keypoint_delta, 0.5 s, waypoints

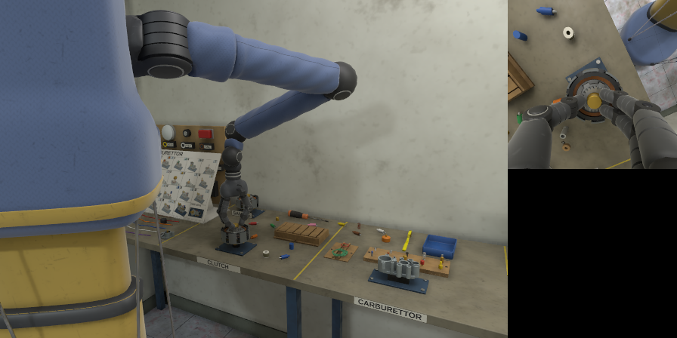R -94 522 1366, 0 100 1, -91 1 -42, 24, tips 0 -23 177, 15 21 178, -15 24 178. Base. Camera 632, -1 22 97, 100 4 0

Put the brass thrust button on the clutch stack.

R499499500507501502496501498t500497499i500503500m500503500 B500500500
